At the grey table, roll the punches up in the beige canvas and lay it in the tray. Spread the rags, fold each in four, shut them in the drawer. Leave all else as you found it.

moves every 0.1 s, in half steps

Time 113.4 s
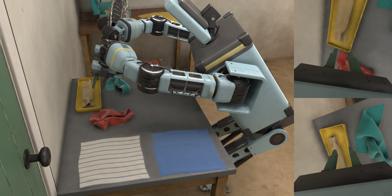C532 R431672604466594499593533516034e510627651 L436672549466594494593534515033e498628491

R564490497511502485500 L542488454503500484500
R564490497509502486500 L542488456503500484500
R564488497509502484500 L542486454501500484500
R564490497509502484500e510478508 L542486454501500484500
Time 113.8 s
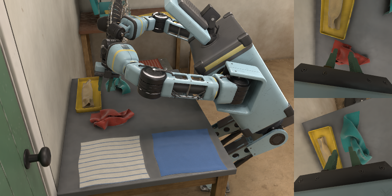C532 R443670604476597506596523517034e512624654 L444669540476597496596524516033e499626479

R564490497509502486500 L542486456503500484500
R560490497509502488500 L538488458503500484500
R536494498506500492500 L523492475
hold
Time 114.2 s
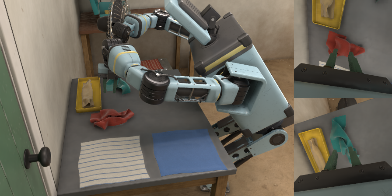C532 R455668603484598512598514517034e514620655 L452667532486599498598514516033e501626470

L500502500
hold
R500500502500500498497 L498500508502498500500
R497502522500500496500 L492502548512500497500e493498528
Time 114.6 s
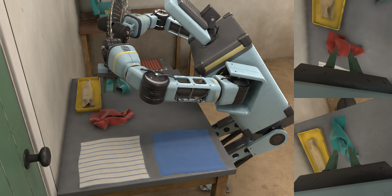C532 R455668604485598512598513517031e514620655 L451667533486599500598513517033e501626470

R494504544500500496500 L486504591522502497497
R492506554500502494500 L485506609526502499500
R492508550502500494500 L485510605526502501500
R492510542502500494500 L484510593526502501500
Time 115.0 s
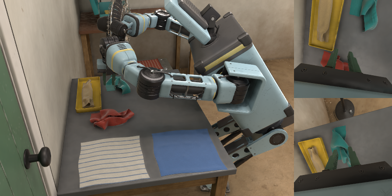C532 R453669614489599512598509517031e516622659 L448668554488598516598509518030e498629483

R494514538502500494496 L486514589528502499500
R496516538502500494500 L488516583528502499500e496524536
R496518536500500494494 L489518577528502499497e497524530
R495518530500500494500 L489520571528502499500
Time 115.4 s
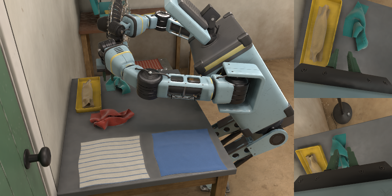C532 R452673623494599512599504517025e517624662 L445672574490592539598503517027e497635492

R495520526502500496500 L489522565528502499500
R497524522502500494500 L490524556526502501500
R497524520 L492526550524500501500
R497530516502500498500 L492534544516500499500
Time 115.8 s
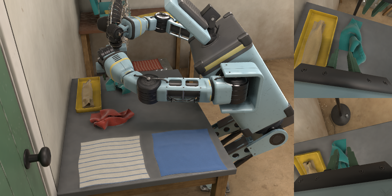C532 R451678628498599513599500517025e517627663 L443678586491583555599500517027e497643497

R499540516 L494544540
R499552512 L496556536
R498552508 L495560528
R500532502 L497536514
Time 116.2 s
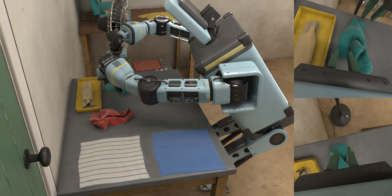C532 R450688630498599514599500517025e517632664 L442688593491582556599499517027e498649505

R500510500
L502500500
R500500500
hold
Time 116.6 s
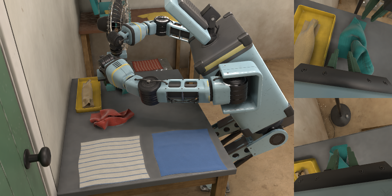C532 R450689630498599514599500517025e517632664 L442689593491582556599499517027e498650505

hold
R500508500 L500508500
R500518500 L500518502
R498524502 L500524502500502500500e502504500
R498522502 L500522502
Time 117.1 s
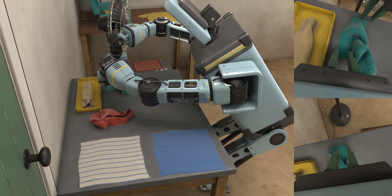C532 R450692630498599514599500517025e517634664 L442692594491582556599499517027e499651506

R498520500 L500520500
R498520500 L502520502
R500512500498500500500 L500512502502500502500
R500504500 L500506500
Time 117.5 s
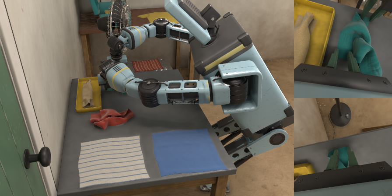C532 R450696630498599514599500517025e516636664 L442696594491582556599500516027e499653505

L500502498500500500500
hold
hold
hold
R500502500 L500502500
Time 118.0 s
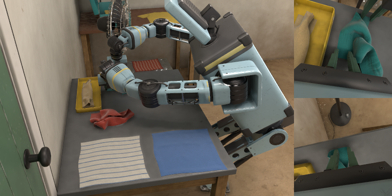C532 R450696630498599513599500517025e516636664 L442697594491582557599500516027e499653505

R500504500 L500504500
R500506500 L500506500
R500508500 L500508500
R500508500500500500497 L500510500
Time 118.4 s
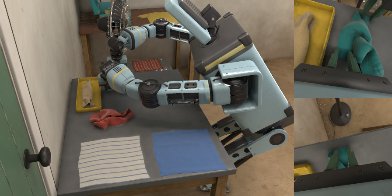C532 R450697630497599513599500517025e516636664 L442697594491582557599500516027e499654505

L500508500500500500496
R500508500500500498497
L500510500498500498497
hold
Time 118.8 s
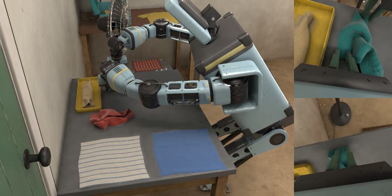C532 R450697630498599513599500516019e516636664 L442697594491581557599500516020e499654505

R500510502500500500497 L500508500498500500497
hold
R500508502502500498496 L500508500500500500496
hold
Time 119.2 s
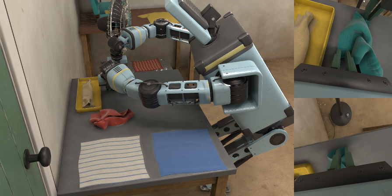C532 R450697630497599513599500516013e516636664 L442697594490581557599501516014e499654505

R500508500500500498497 L500508500498500498496
hold
R502508502500500500497 L500508500498500498497
hold
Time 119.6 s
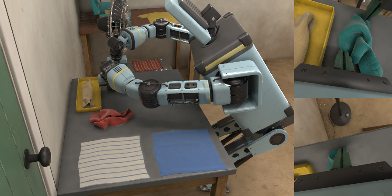C532 R450697630498599513599500516004e516636664 L443697594491582557599500516005e499654505

R500508502500500498506 L498508500500500500505
hold
hold
L500510500498500500497
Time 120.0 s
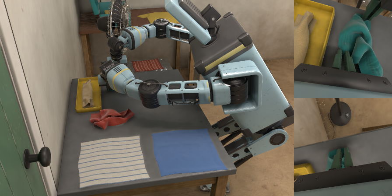C532 R450697630498599513599500516008e516636664 L442697594490581557599500516010e499654505

R500510500
L500508500
L500508500500500498506
R500508502
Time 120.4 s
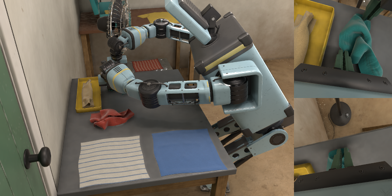C532 R450697630498599513599500516008e516636664 L443697594490581557599500516009e499654505

hold
L498510500498500500497
hold
L500508498
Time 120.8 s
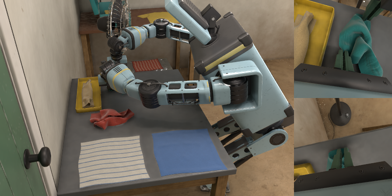C532 R450697630498599513599500516008e516636664 L443697594490581557599500516004e499654505

L500508498498500498506
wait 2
R500510500
hold
R500508500
L500510500
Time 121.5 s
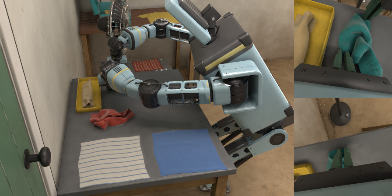C532 R450697630498599513599500516008e516636664 L443697594491582557599500516009e499654505

hold
L500508500
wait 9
R500510502
L498510500
R500508500
L500508500
hold
hold
hold
hold
R500510500
hold
R500508502
hold
L500510500
hold
L500508500
R500510500
R500510500500500500497 L500508500500500500497
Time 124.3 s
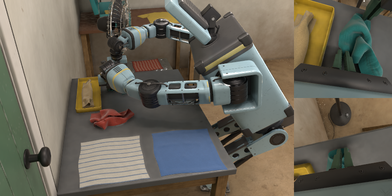C532 R450697630498599513599500516008e516636664 L443697594491582557599500516009e499654505

hold
R500508502502500498505
L498510500498500498504
R500508502500500500497 L498508500498500498497
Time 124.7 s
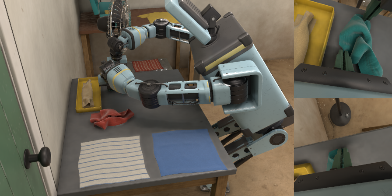C532 R450697630498599514599500516005e516636664 L442697594491582557599500516005e499654505

L500508500498500500497
L500508500500500500500
R500510500
hold
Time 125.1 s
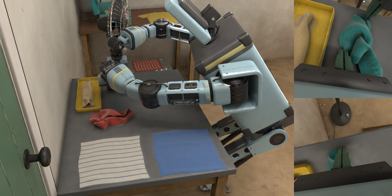C532 R450697630497599513599500516002e516636664 L443697594490581557599500516002e499654505

R500508502500500498505 L500510500498500498505
hold
L500508500
R500510500
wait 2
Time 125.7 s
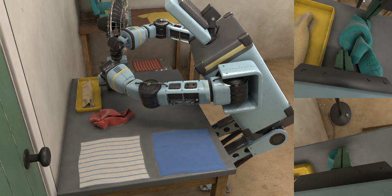C532 R450697630498599513599500516002e516636664 L443697594491582557599500516003e499654505

R504484498500488502500 L502484494498500502500
R506460494498476506500 L503462486498500504500
R506444492498472508500 L505444484500500506500
R508442490498472508500 L507444484500498506500
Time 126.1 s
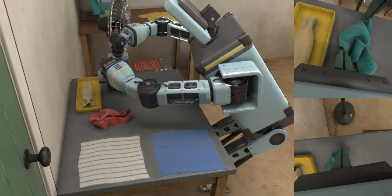C532 R451690629492599512595504530002e518633667 L443690592488582556599503516003e498651501

R508444490498472508500 L507446484498498506500
R510446490498472508500 L509450484498500504500
R509448488498472508500 L511450481498500504500e497470472
R509450488498470506500 L511452481498500506500e499470470
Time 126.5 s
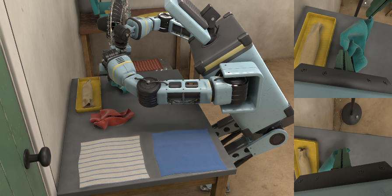C532 R453679627485598509587509548002e522629671 L445680588485582555598507517003e497645495

R509452488498470508500 L511454479498500508500e499476472
R509454488501472512500 L513454479498500508500e501474470
R511456485503474514500 L515456481498500508500e501472472
R511454485503472514500 L515454479498500510500
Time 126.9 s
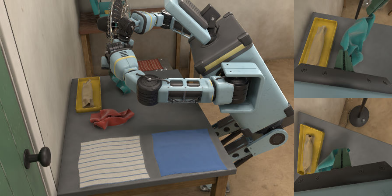C532 R455667624474596505572516567002e526625674 L448668583479581554598514517003e497639488

R511454485503472514500 L517456479498500510500
R511456485501472514500 L519456479498500510500
R511456485501472512500e519484513 L519458479498500510500
R513458483503472512500e519480511 L521456479498502510500
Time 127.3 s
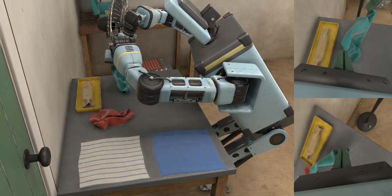C532 R458657621464593499554522582002e530622677 L453659579473580553596522517003e498634481

R513458483503472514500e516484509 L523458477498502510500
R513458483503472514500e517496513 L525458475498500510500
R513458483501474514500e517492511 L527458477498500510500
R515460483503474514500e514492509 L529458477498500510500
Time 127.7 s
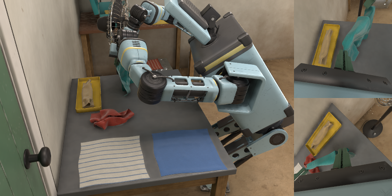C532 R461648617454589492533525591002e533619679 L458649573467578553594530516002e500629475

R515460481503472514500 L529460477498500510500
R515462479503472514500 L529462475498500510500
R517462479501472514500 L531462475498500510500
R517462481501472512500 L535462474498500510500
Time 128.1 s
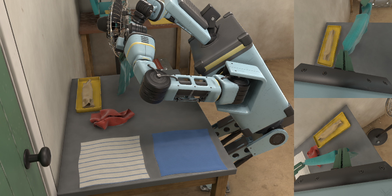C532 R465639613447583484510525596002e536619681 L465641568460576552591537516002e502624468

R517464479503472512500 L535464474498500508500
R517466479503472514500 L535464474498500508500
R517468479503472514500 L537464472498500510500e519472471
R517466477503472514500 L537464472498500510500
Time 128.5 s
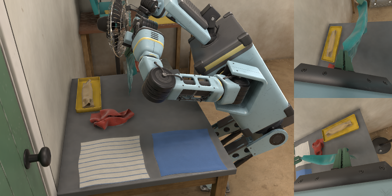C532 R469631608444578473487523596002e539618683 L473632562455573551588544515002e506619462

R519468477503472514500 L539466472498500510500
R517472477501474512500 L537472474496500508500
R511484487500484506500 L523482483498500506500
R504494496
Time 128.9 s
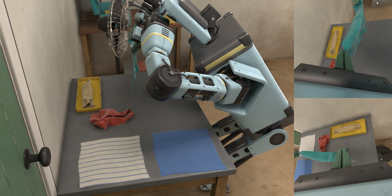C532 R473625604443574465468520593002e540618683 L480626557450571550585550515002e509615457

hold
hold
hold
R500500500500500502500
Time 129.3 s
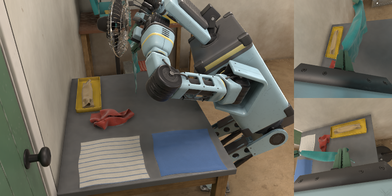C532 R473625604443574464468520593002e539618683 L480626557450571550585550515002e509615457

hold
hold
hold
hold
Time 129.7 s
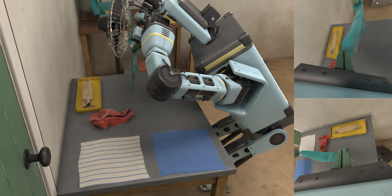C532 R473625604442574464468519593002e540618683 L480626557450571550585550515002e509615457

hold
hold
hold
hold
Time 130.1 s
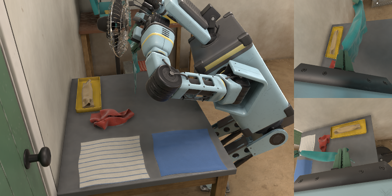C532 R473625604442574464468519593002e540618683 L480626557450571550585550515002e509615457

hold
hold
hold
hold
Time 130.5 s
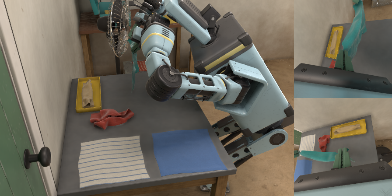C532 R473625604442574464468519593002e540618683 L480626557450571550585550515002e509615457

hold
hold
hold
hold
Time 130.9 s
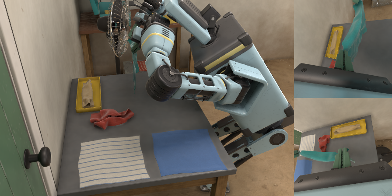C532 R473625604442574464468519593002e540618683 L480626557450571550585550515002e509615457

hold
hold
hold
hold
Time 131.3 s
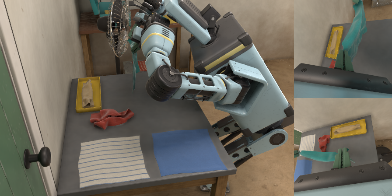C532 R473625604442574464468519593002e540618683 L480626557450571550585550515002e509615457

hold
hold
hold
hold
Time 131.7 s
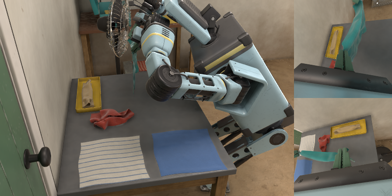C532 R473625604442574464468519593002e540618683 L480626557450571550585550515002e509615457

hold
hold
hold
hold
R533502517500498494500e525498515 L534502510504502492500
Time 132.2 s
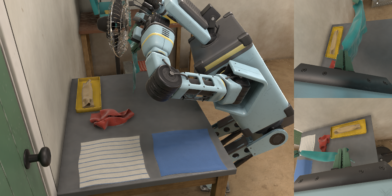C532 R473625604442574464468519593002e540618683 L480626557450571550585550515002e509615457

R563504531497498486500e543506530 L565504523509502484500
R572504537495496484500e539522530 L575504527511502481500
R564510533497496484500e533526527 L567508525511504481500
R553516530497496484500e531524523 L555514520513504481500
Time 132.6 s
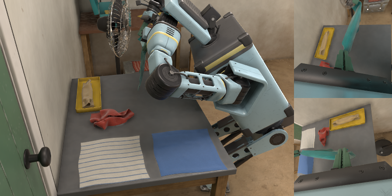C532 R487627611451578461468525591002e548622690 L495628562460573556591537516002e508615459

R547514524497496486500e531516519 L547516516513504481500
R539516520497496486500 L539518514511504481500
R531518519497496484500 L533518513511504481500
R521520515497496484500 L520520509511504481500
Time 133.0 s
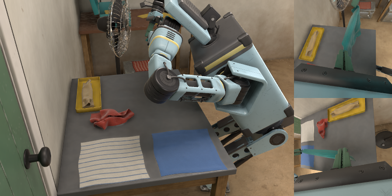C532 R495630616461582458468531590002e554625693 L504631565472572564596523516002e507619459

R512522509497496486500 L510524504511502481500
R502526506502498490500 L502528500505502488500
R494532504504500494500 L496532498498500494500e500512494
R488538501504502496500 L488538499496500496500
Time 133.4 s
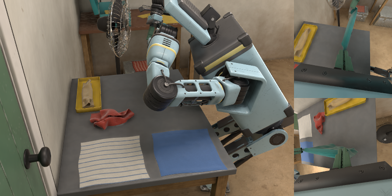C532 R496636617468585457470533589002e555627694 L505637566480571567598513516002e506625457

R484544501504502496500 L484542497496500496500
R480546499506502496500 L478546495494498496500
R478546499 L476548493494498496500
R474546497506500498500 L472548493492500496500
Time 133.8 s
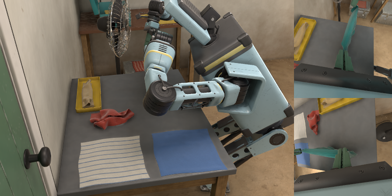C532 R492646616470587460472532590002e553630694 L501647565482574565598510516002e505630457

R468546497508502498500e477500489 L466546492490498496500
R458546496508502498500 L458546490488498497500
R452546494508502498500 L450548490488498497500
R444548494510502498500 L443550488488500497500
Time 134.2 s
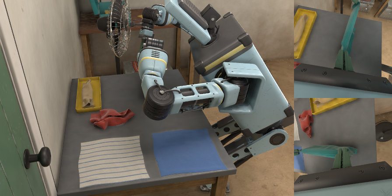C532 R484656615472589465474528592002e546631691 L493657564484579559598508516002e504635458

R440548493510504500500 L439550487488500495500
R438548493508504500500 L437548487488498495500e496510506
R438548493508502500500 L439548487488498497500
R442546493508502500500 L439544487488498499500
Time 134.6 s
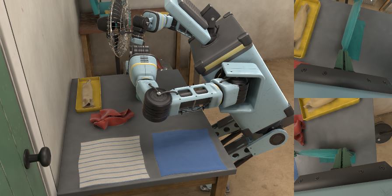C532 R472665614473591470476524594002e537633685 L481666563486583554599506516002e503638460

R444544492508502498500 L441544487488500497500
R444542492508502498500 L443544486490500496500
R446542492510502500500e460506466 L445544486490498496500
R446542494510502500500e464502466 L445542486490498496500
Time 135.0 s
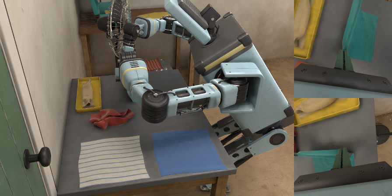C532 R459676611475594476478518596002e528635678 L468677560489588547599504516002e502642464

R446540494508502500500 L445540486490500494500
R448538494508502500500 L447538486490500494500
R450540494510502500500 L451540486488500497500
R454534494510502500500 L453534488488500497500
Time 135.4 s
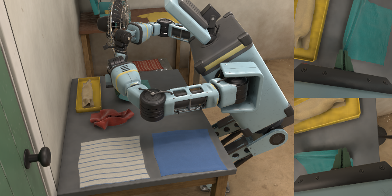C532 R448684610476595482480513597002e520637669 L457685559492591541599501516002e500645470

R460532496508502500500 L459532488490500496500
R464528498506502500500 L466530490492500496500
R468526497506502502500 L470526489492500498500
R472524497 L474524491492500500500
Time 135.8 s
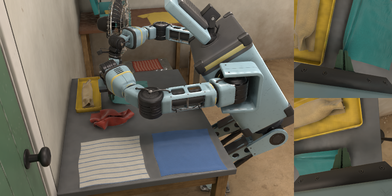C532 R440690608476596486482510598002e515640662 L449691557495593536599499516002e499646476

R474522499504500502500 L478520491492500500500
R478520499504500502500 L482518491492500500500
R482516499504500502500 L484516493492500500500
hold
